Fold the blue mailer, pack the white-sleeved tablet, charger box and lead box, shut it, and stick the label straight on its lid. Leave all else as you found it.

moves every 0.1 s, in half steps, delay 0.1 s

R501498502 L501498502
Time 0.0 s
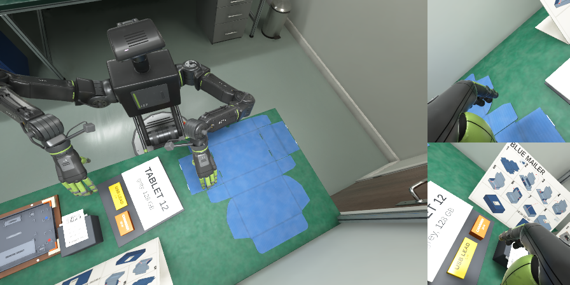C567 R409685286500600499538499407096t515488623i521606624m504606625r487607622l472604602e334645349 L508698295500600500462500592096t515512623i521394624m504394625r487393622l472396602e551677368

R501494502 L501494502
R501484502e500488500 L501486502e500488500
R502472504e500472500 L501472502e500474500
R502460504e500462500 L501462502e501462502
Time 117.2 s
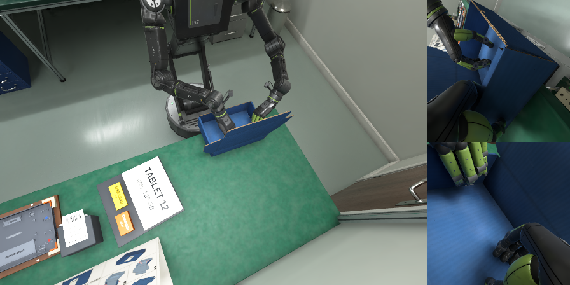C567 R541731361497600503574504433031t515524625i521569625m504570625r488571622l472572609e457697409 L588729375520587455592499539007t517450619i521428625m504428624r487428621l472413610e604691477

L494492496t503474484
Ri502515501m500499500 L495490496i499513496m500506498
Ri502516501m500498499 L495488496r500505499e506492499
R491530505 Li499514496m500507498
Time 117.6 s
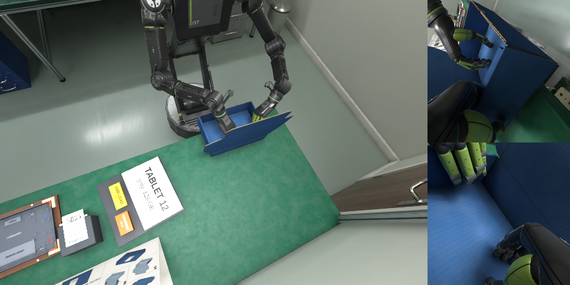C567 R541731361498600503574504433031t515524625i521568626m504572626r488571622l472572609e457697409 L589729375520587455592499539004t517448620i521430624m504429624r487429621l472413610e604691477

Ri501516501 Lt503474484
hold
Ri501516501
Ri501516501
Li499515496m500508498
Ri501516501
Lr501506499
Ri501516502 L495496494i500515496
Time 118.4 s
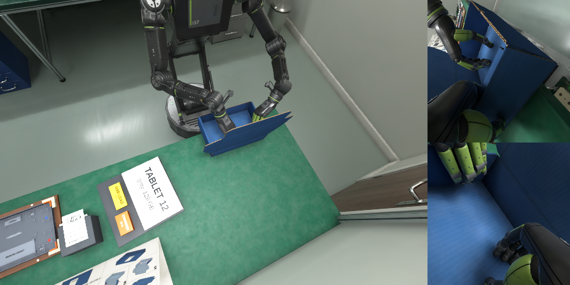C567 R541731361497600503574504433031t515524625i521570625m504570625r488571622l472572609e457697409 L589729375520587455592499539004t517448620i521430625m504429624r487429621l472413610e605690477

Rm500500501 L495510494t502474483
Ri501516502 L494520496
L495528496
R495530503 L495532496
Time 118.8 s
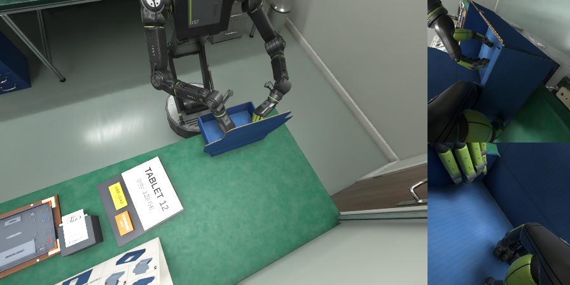C567 R540731361497600503574504433033t515524625i521571625m504571625r488571622l472572609e457697409 L589729375519586453592500539003t516448620i521430625m504429624r488429621l472413610e604690477

Lt505473482i499517495r500505499
Ri501513502m500498500
R496532502 L495530494
hold
Ri501513502
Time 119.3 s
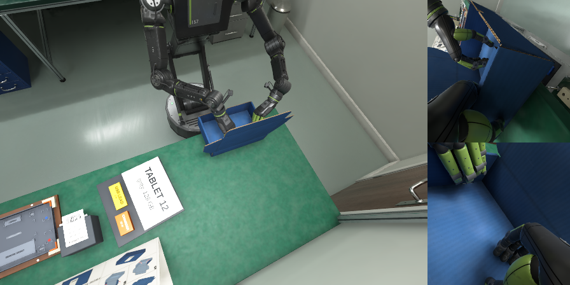C567 R540731361497600503574504433032t515524625i521571625m504570625r488571622l472572609e457697409 L589729375519586452592501539003t515448620i520430624m504429624r487429621l472413610e604691477

Ri501512502m500501500
L495530494t504479488i500513497m500506498r501504499
Ri502512501 Lt503485492i500509498m500504499l500498499
Lt502489495i500507499m500503500r500503500
Ri502512501 L495530494t502491496i500505499m501502500r500502500
